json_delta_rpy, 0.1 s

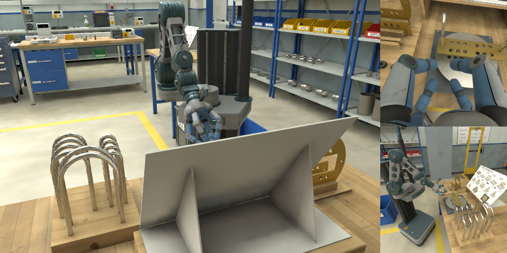R 473 160 119, 55 53 -64, 24 -84 -49, 40, tips 0 -29 157, 29 0 157, 0 30 157, -30 0 158. Base. Camera 1393 469 561, -86 -35 -37, -37 93 -2

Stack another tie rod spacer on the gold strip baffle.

{"arm": {"position": {"x": -15.5, "y": 22.1, "z": 2.6}, "rotation": {"roll": -4.5, "pitch": 3.5, "yaw": 1.4}}}
